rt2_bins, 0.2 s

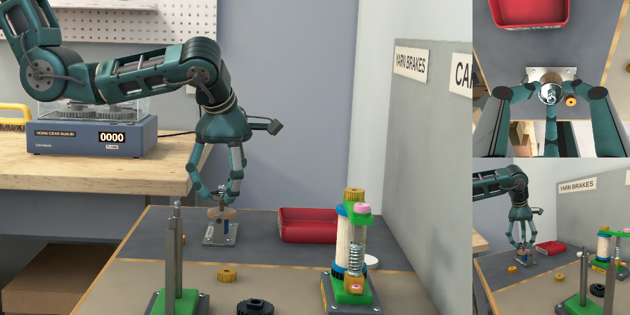R 474 -187 83, 0 0 -100, -81 -58 0, 39, tips 0 -27 152, 24 14 152, -24 14 152. Camera 105 -1197 365, 36 91 -20, 93 -36 3

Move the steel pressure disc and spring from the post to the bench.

0 128 128 148 128 128 128 213 128 128 128 128 128 128 128 128 128
